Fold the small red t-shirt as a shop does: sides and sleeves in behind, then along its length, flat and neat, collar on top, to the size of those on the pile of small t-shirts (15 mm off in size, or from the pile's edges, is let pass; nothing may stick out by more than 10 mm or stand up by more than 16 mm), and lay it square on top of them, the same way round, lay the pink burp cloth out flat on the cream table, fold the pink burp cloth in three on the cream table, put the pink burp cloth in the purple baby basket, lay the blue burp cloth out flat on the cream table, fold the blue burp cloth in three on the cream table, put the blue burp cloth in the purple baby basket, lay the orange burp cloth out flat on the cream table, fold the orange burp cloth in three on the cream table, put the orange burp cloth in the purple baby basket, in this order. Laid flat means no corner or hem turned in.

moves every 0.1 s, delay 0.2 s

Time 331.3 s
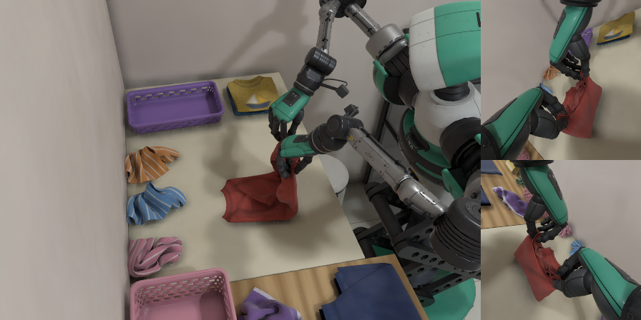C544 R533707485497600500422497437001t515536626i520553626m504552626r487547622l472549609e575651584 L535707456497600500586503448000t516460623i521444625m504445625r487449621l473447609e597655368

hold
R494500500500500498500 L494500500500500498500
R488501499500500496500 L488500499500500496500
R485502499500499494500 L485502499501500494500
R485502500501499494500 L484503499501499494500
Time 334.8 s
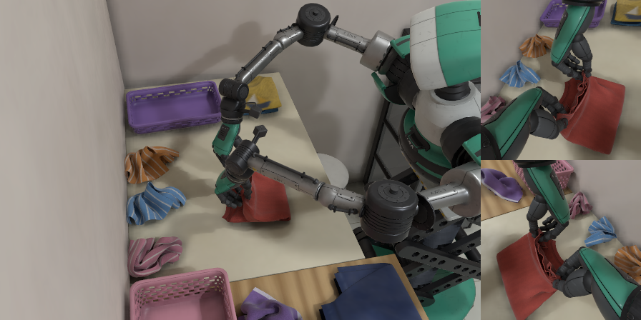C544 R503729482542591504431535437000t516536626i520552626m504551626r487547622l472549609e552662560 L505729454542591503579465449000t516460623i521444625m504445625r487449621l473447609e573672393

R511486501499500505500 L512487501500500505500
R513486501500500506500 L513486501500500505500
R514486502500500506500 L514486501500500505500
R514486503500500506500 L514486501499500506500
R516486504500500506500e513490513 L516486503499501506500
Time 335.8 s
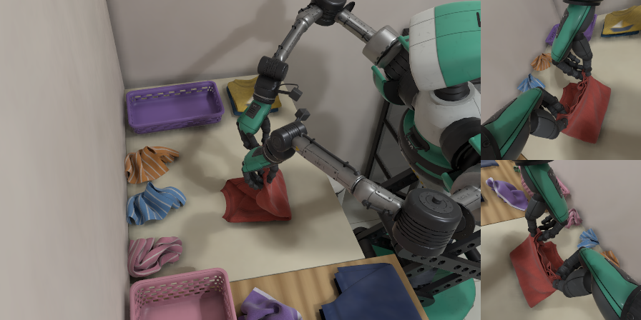C544 R517715485522598502424518437000t516537626i520553626m504551626r487547622l472549609e564653574 L519715456521598502584483449000t516460623i521444625m504445625r487449621l473447609e584661378

R492507504500500497500 L491507502500501496500
R485514502500500494500 L485515502500501494500
R481518501500500493500 L481519502500500493500
R481519501501500493500 L480519501500500493500
R483519500501500493500 L482517500500500493500
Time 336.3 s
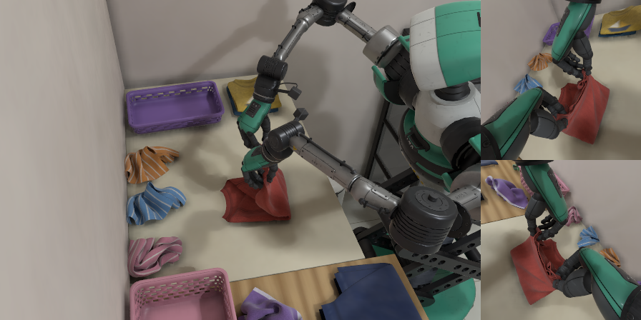C544 R515717487525597501425521437000t516537626i520553626m504551626r487547622l472549609e565654576 L517718457526597502583479448000t516460623i521444625m504445625r487449621l473447609e583661380

R485517500500500493500 L485516499500500493500
R486516500500500493500 L486515499501500493500
R487515499500500493500 L487515499501500493500
R488514499500500493500 L488514499500500494500
R489514500500500493500e490506485 L489513499500500494500
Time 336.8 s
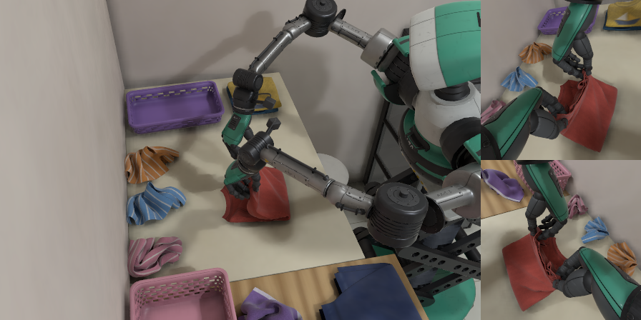C544 R507727487538592503428531438000t515536626i520553626m504551626r487547622l472549609e558659569 L509727457539592503579468447000t516460623i521444625m504445625r487449621l473447609e575669389

R490513500500500493500e490508485 L489513499500500494500
R490513499500500494500e491510486 L490513500500500494500
R491513500501500495500 L490512500500500495500
R492513500501500495500 L491512500500499495500
R492513500500500494500 L492512499500499495500
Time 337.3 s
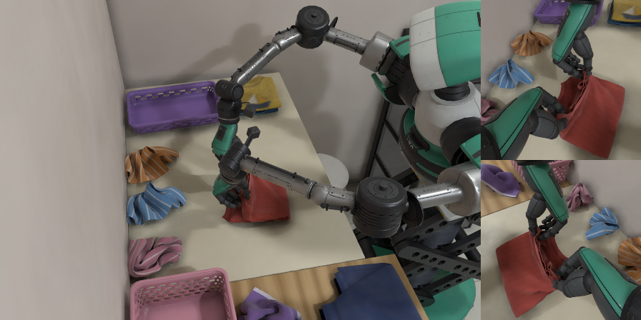C544 R502734487549587503433540438000t515536626i520553626m504551626r487547622l472549609e552664561 L504734457550587503574459447000t516460623i521444625m504445625r487449621l473447609e570675399

R493511500500500495500 L493511499500500496500
R496507500 L496507500
hold
L501499499499500500500
hold
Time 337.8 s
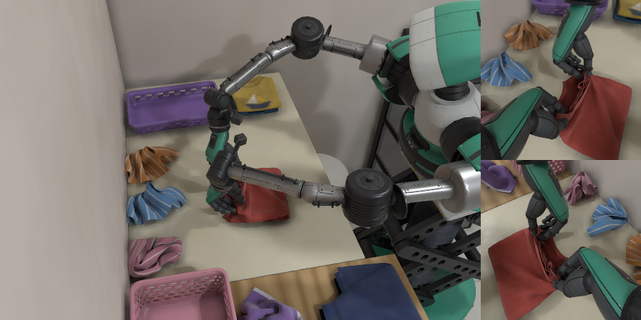C544 R498739486556583504436546438000t516536626i520552626m504551626r487547622l472549609e549669554 L500739457556583504572455447000t516460623i521444625m504445625r487449621l473447609e568680410

L500499500500500500500
hold
hold
R499500500500500499500 L499501499
R497502500 L497502499500500499500
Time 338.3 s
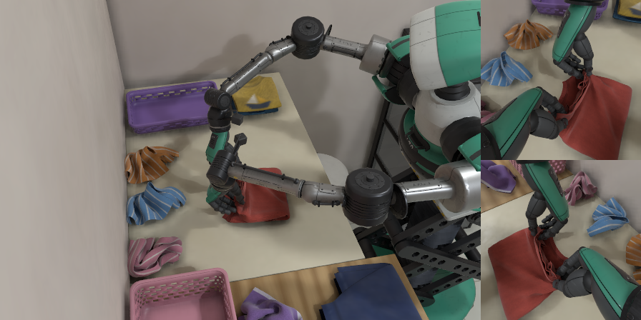C544 R498739486555583504436546438000t516536626i520552626m504551626r487547622l472549609e549669554 L500739457556583504572454447000t516460623i521444625m504445625r487449621l473447609e568680410

R495504500 L495504500
R495504500500500499500 L494504500500500499500
R495503499 L495503499
R496503499 L496502499500500499500
R499501501t501517494i501493497m500497498r500503500l499503500 L499500499t500492497i500506498m500502499r500498501l499498500
